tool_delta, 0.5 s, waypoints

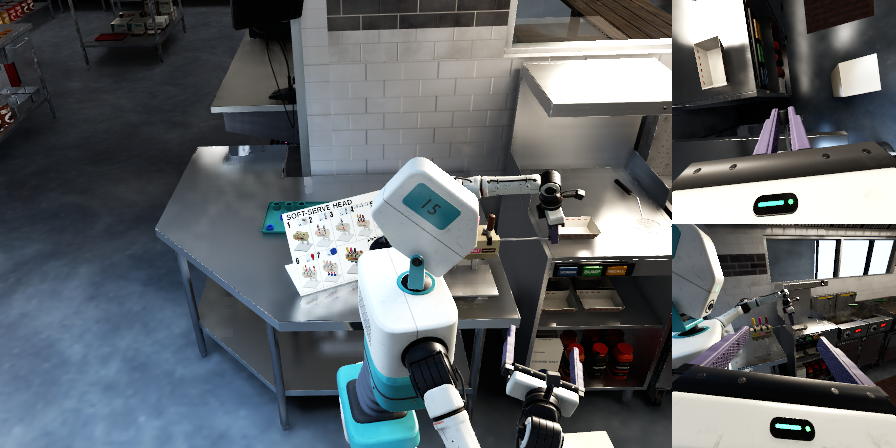R 416 954 911, 29 7 95, 93 23 -30, 128. L 689 1175 1603, 26 94 20, 0 21 -98, 17. Base. Camera 1397, -2 56 83, 100 4 0

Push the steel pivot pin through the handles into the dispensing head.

R500500501 L488500497499499499483 B501500500
